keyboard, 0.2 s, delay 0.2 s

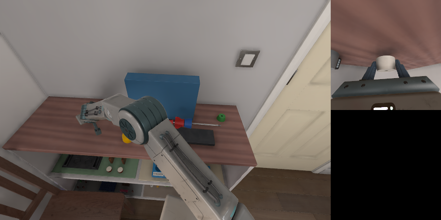R -406 614 548, -45 71 55, -77 0 -64, 53. Base. Head 17 46. Camera 1493, 0 72 70, 100 0 0

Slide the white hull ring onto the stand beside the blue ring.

> d2 r4 s2 x2
